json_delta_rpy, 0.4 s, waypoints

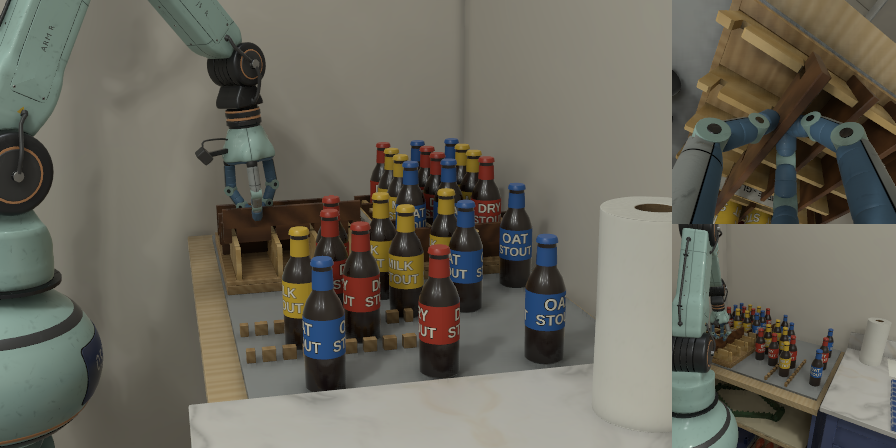R 372 203 127, 8 -3 -100, -2 100 -3, 3, tips 0 -13 146, 5 6 143, -6 6 144. Base. Camera 226 -1387 511, 17 95 -25, 98 -18 -3

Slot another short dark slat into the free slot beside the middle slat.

{"arm": {"position": {"x": -0.2, "y": 0.3, "z": -25.1}, "rotation": {"roll": 0.0, "pitch": -0.1, "yaw": 0.0}, "grip": 0.06, "thumb": {"thumb_x": 0.0, "thumb_y": 19.1, "thumb_z": -11.1}, "index": {"index_x": -18.0, "index_y": -13.0, "index_z": -14.0}, "middle": {"middle_x": 19.1, "middle_y": -14.0, "middle_z": -16.0}}, "base": {"forward": 0.2, "left": 0.4, "turn_left": 0.0}}
